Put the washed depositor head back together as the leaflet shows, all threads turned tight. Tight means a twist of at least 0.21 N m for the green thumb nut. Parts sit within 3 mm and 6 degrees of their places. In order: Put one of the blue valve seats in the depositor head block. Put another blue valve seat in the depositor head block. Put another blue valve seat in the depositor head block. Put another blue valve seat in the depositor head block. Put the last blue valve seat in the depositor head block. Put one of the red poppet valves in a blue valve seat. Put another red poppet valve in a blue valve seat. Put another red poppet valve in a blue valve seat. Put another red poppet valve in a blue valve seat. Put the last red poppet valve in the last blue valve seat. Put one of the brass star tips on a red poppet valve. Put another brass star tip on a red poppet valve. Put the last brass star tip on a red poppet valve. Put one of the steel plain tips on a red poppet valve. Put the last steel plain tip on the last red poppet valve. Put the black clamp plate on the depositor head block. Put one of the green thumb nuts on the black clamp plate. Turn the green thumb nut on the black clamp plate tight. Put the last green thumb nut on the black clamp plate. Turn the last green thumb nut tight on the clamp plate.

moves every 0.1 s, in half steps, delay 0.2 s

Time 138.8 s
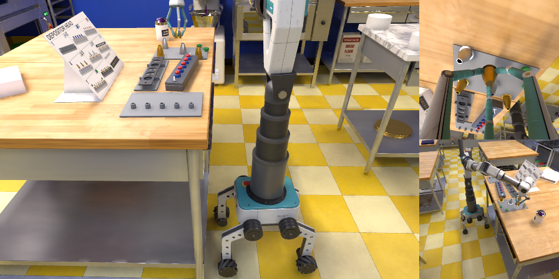C534 R454610684499597475596494473030t500479699i519511699m481511699e531520657

R518480346508500499500e539450490
R519484343508500499500e528450486
R517486344508500501500e515448482
R517486344508500501500e505448477
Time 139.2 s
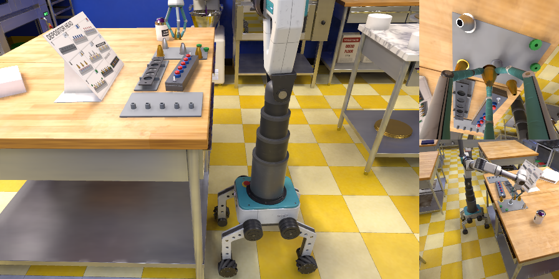C534 R455607662499598480596495472030t500479699i519511699m481511699e540512657

R517486344508500501500e494448473
R517486344508500499500e483448468
R517488344508500499500e474446463
R515488344508500499500e465444457
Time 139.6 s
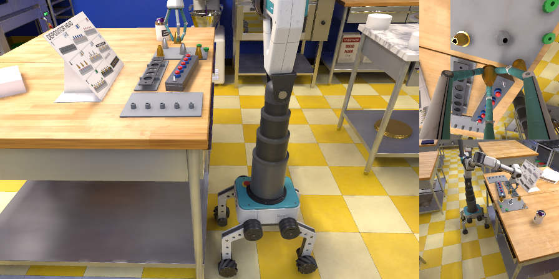C534 R457606638499599485596496472030t500479699i519511699m481511699e542502653

R515488344508500501500e456444450
R518488346506500501500i484488494e451442443
R517488344506500499500e445448441
R518488346506500499500e441470454
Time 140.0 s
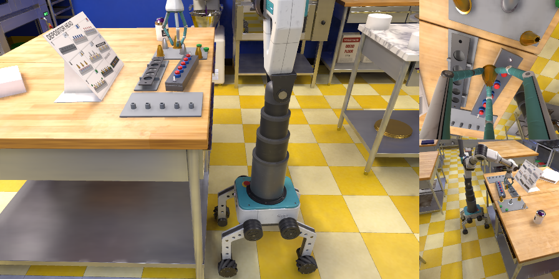C534 R459604614500600490596498472030t500479699i519511699m481511699e537491645

R517488344508500499500e434494467
R518490346e429510474
R518492348506500501500e421518471
R516496350506500501500e412522466
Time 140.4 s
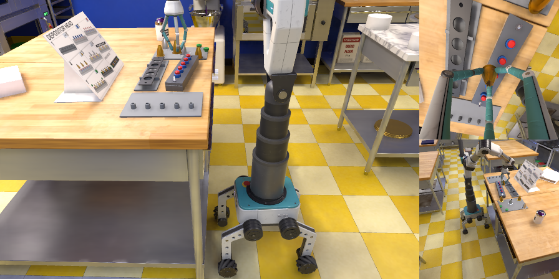C534 R461603590500600495596498472030t500479699i519511699m481511699e527484636

R515508356506500501500e403532462
R514522373504500499500e404542464
R511536407502500500500e418550478
R508538444e440550493
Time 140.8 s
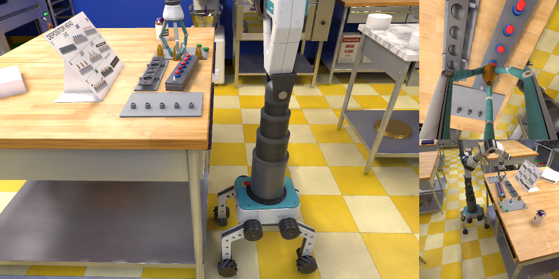C534 R463603567500600499596500472030t500479699i519511699m481511699e513485629

R504528473500500500500e466538505
hold
R503504495
hold
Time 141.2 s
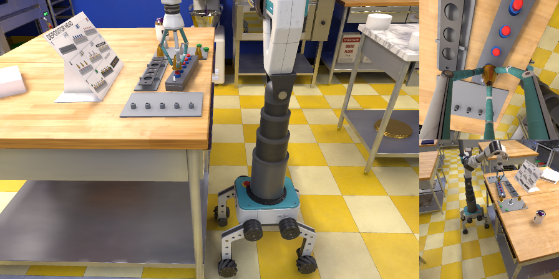C534 R463609558501600500596500472030t500479699i519511699m481511699e501492625

Ri483489494m517491494
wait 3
R500498500
hold
R498500500
hold
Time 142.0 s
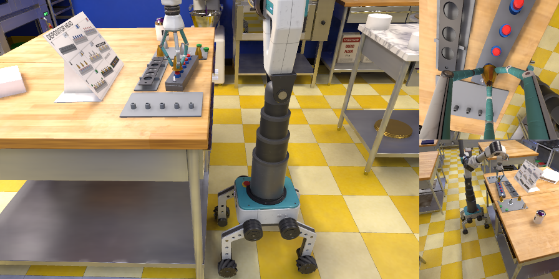C534 R463609558501600500596499472030t500479699i519511699m481512699e501493626

hold
hold
R504498497
R502508498e495514509
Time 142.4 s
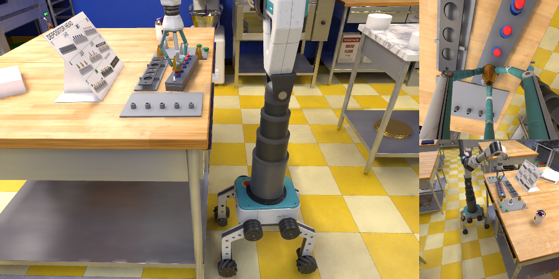C534 R463610558501600500596499472030t500479699i519511699m481512699e500493626

R502518498e490524512
R502528498e486532514
R502532500t500512497i482490494e484536515
R502530500e485530510
R502528498t500509498i487492496m513493496e487524506
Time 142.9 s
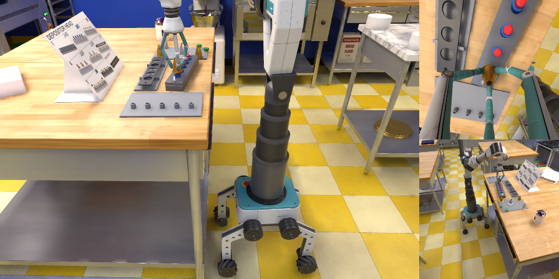C534 R463612558501600500596499472030t500479699i519511699m481512699e499495626

R502520498t500503499i496497499m504498499
Rt500499500i501500500m500501500
Rt500499500i501500500m499501500
Rt500498500i501500500m499501500
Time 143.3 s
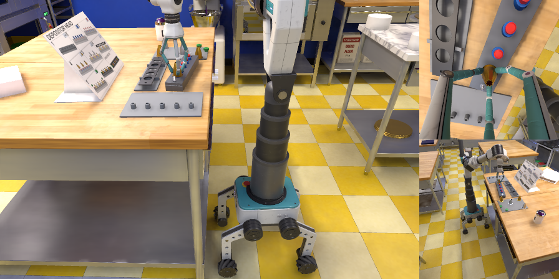C534 R463617558501600500596499472031t500479699i520511699m481512699e496499627

Rt500498500i502501500m498501500
Rt500494500i505503500m495502500
Rt500492500i506504500m494503500
Rm495502500
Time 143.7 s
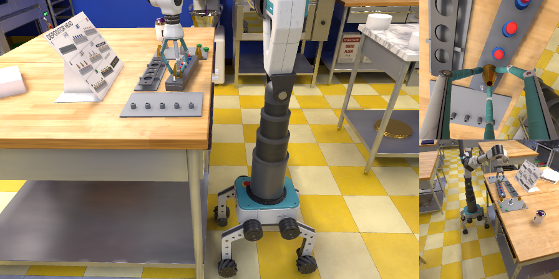C534 R463618558501600500596499472037t500476699i522512700m478513699e496499627

Rt500497500
hold
hold
R502480498
R502460498
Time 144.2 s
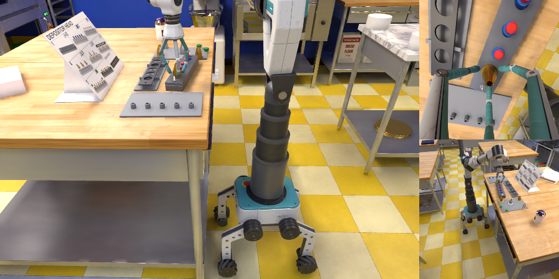C534 R463618558501600500596499472051t500468699i528516700m473516699e496499627

R502444498
R504436499
R505432507
R507430523
